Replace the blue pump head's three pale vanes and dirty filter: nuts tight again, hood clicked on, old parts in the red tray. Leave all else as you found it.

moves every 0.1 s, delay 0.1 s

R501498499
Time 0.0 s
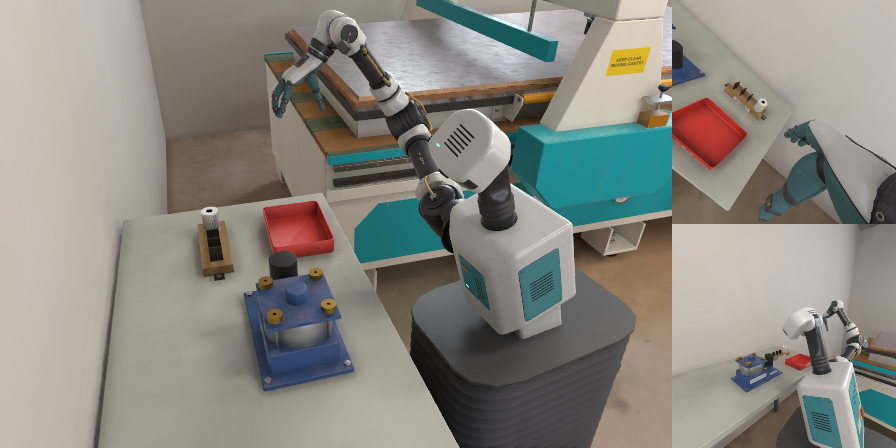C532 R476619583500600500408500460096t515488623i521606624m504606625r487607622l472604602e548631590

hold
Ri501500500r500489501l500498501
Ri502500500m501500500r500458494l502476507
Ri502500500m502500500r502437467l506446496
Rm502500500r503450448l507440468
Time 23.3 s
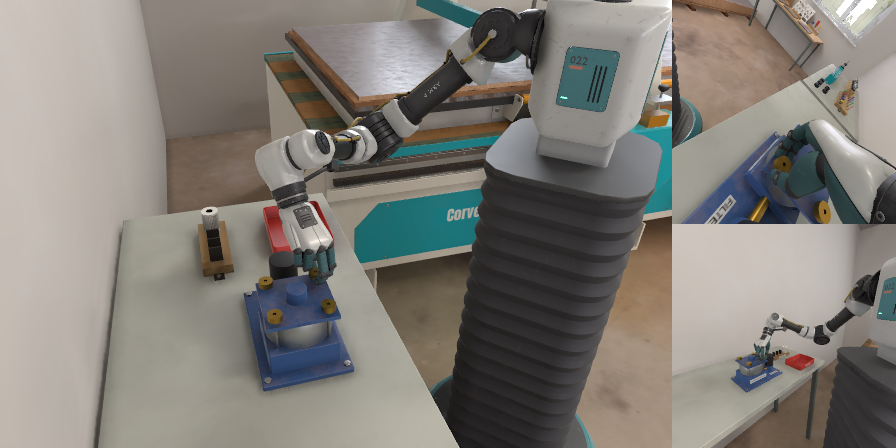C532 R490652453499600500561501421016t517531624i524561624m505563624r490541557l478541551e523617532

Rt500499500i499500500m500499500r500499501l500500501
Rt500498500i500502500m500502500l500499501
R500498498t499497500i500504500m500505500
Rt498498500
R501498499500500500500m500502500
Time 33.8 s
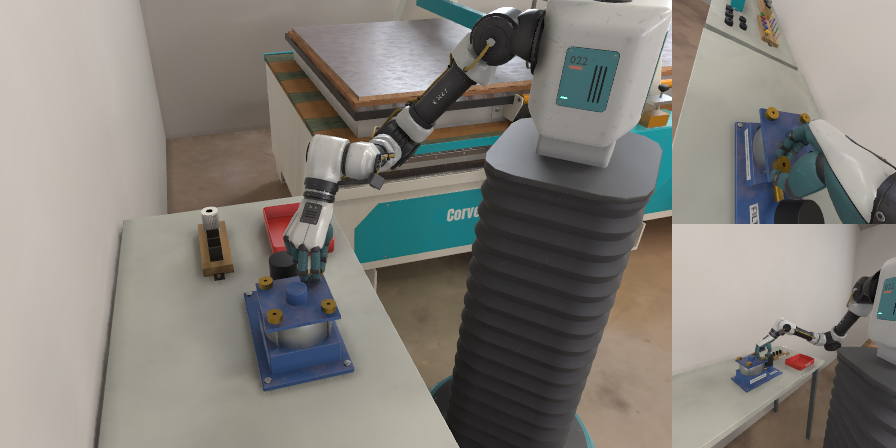C532 R490652452499600501475501403016t517531624i523561624m505562625r490541557l479540552e535625541

R499498499499453499500t499530487r500501499l500501499
R498498498500451500500
R498498498500449500500
R499498497500447499500t498529488i498488496m500485493r500501499l500501500
R499498497499459499500t498514495i499494498m500493497
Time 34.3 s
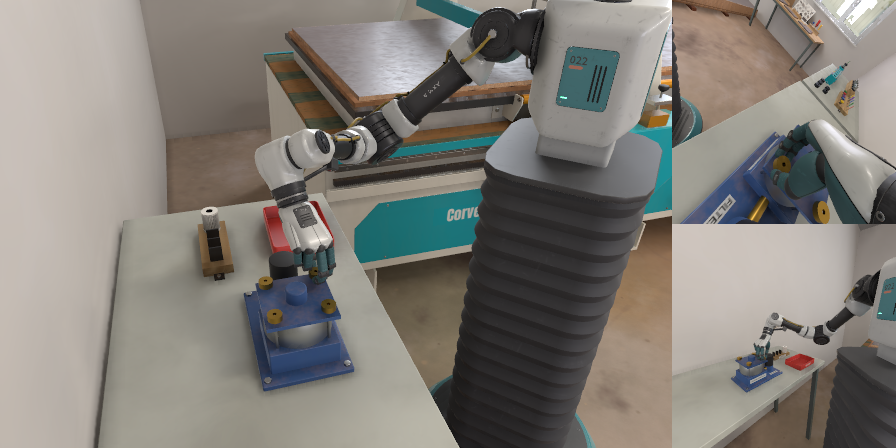C532 R490652452499600500562501421016t517531624i523561624m505562625r490542556l478541551e523617532

Rt500499500i500500499m501500500r500499500l500499500
R500498497500511500500t499498500i500502500m500502500r500499501l500499500
R500498498501536500500t498496500i500504500m500505500
R500498500501548500500i500504500m499505500
R501498500500550500500
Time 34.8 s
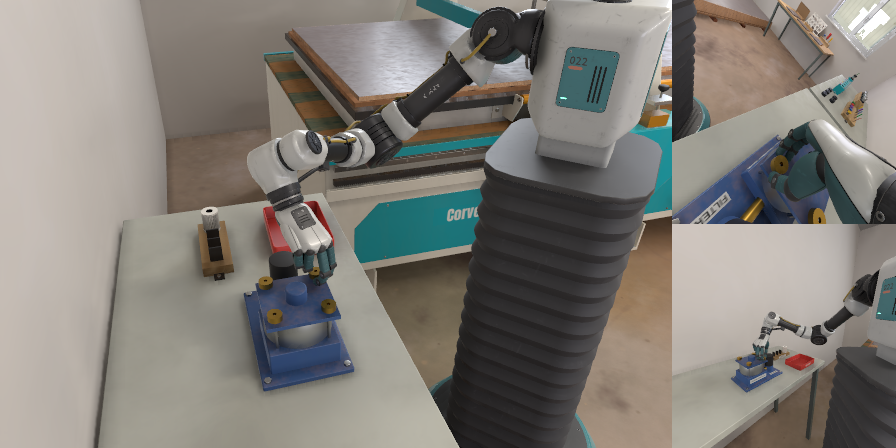C532 R489652452500600501547501412025t517526624i524566624m505566625r490542557l478541551e523617533

R502498500499549500500t500499500i500501500r500500501l501500501
R502499499499548500500t500499500m501501500r500499502
R501499499500549500500l500500501
R501499499500550500500t499500500i500501501r500500502l500499504
R501499499500551501500r500500502l500499503
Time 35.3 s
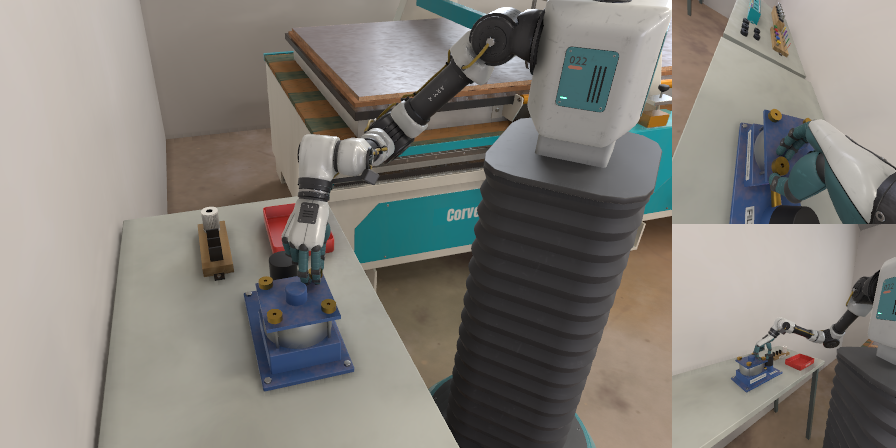C532 R490651452501600500468500405028t517525624i524567624m505568625r490541558l478541552e531622543

R500499499501551501500t498500500r500501504
R500500500501552500500i500501500l501500502
R501500500502553500500r499500503
R501500500502555500500i500499500m501499500r500499504l501499504
R502500499502555500500t500504500i500495500m501495500
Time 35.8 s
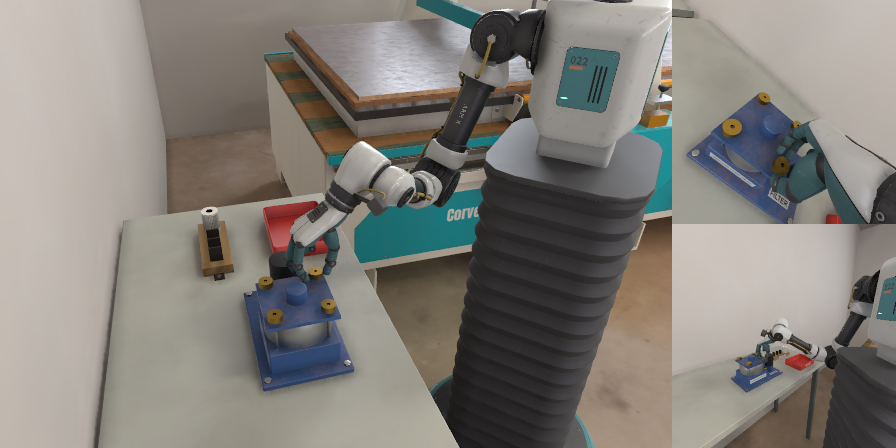C532 R490651452500600499404500473029t515524624i524568625m506568625r490541563l479540557e556638519

R502500499501556499500
R502498499501542500500t500504500i500495500m500495500
R502498500502519500500t500503500i500496500m499500500
R502499500501490499500t501505499i500498499m499495498
R502499500501463499500t502518494i499492497m499489495r500500497l500501498
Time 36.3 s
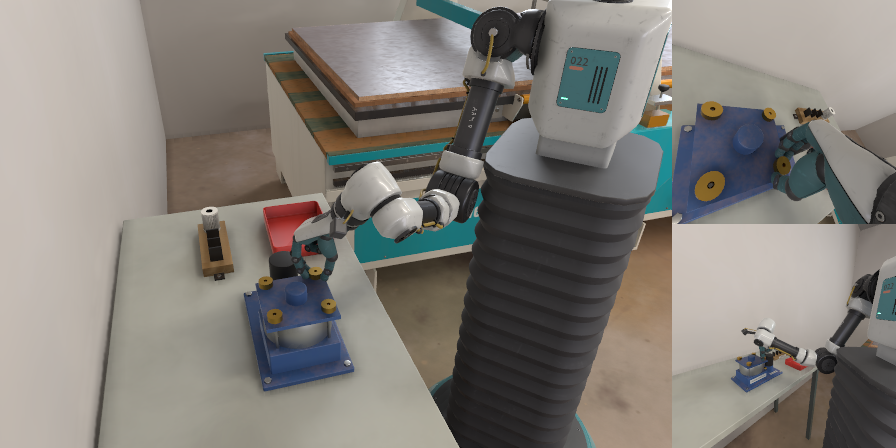C532 R489652451500600500405500533021t515528624i524562625m506566626r490541566l479539559e561636499

R502499501500448500500t504529489i498487495m500484493l501500497
R501498501500444501500t502530488i498487495m500484493r500500497l501500497
R501498500500446501500t500530488i497486495m500484493r500500497l501500497
R500498500500448500500
R500498500500449500500r500500497l500500498
